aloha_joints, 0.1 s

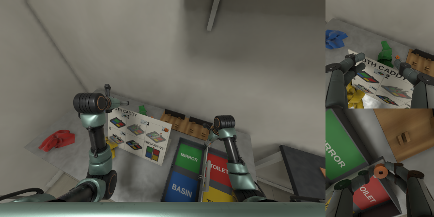R joints 4 14 106 14 -109 51, 432 -300 878, 1 0 -100, 68 -73 0, 20, tips 0 -19 145, 12 18 147, -12 19 146. L joints 16 0 132 0 -104 90, 545 238 1127, 69 0 -72, 0 -100 0, 59, tips 0 39 146, 12 -38 147, -12 -38 147. Torso joints 796. Base. Head 0 49. Camera 131 0 1555, 66 0 -75, 0 -100 0
[0.279, 0.007, 2.301, 0.006, -1.814, 1.574, 0.47, 0.000, 0.039, 0.146, 0.012, -0.038, 0.147, -0.012, -0.038, 0.147, 0.070, 0.237, 1.844, 0.247, -1.899, 0.885, 0.16, 0.000, -0.019, 0.145, 0.012, 0.018, 0.147, -0.012, 0.019, 0.146, 0.796, 0.000, 0.000, 0.000, 0.000, 0.849]

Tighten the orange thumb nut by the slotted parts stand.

[0.279, 0.007, 2.301, 0.007, -1.814, 1.574, 0.48, 0.000, 0.038, 0.146, 0.012, -0.038, 0.147, -0.012, -0.038, 0.147, 0.069, 0.237, 1.845, 0.247, -1.900, 0.933, 0.04, 0.000, -0.010, 0.143, 0.012, 0.012, 0.145, -0.012, 0.012, 0.145, 0.796, 0.000, 0.000, 0.000, 0.000, 0.849]
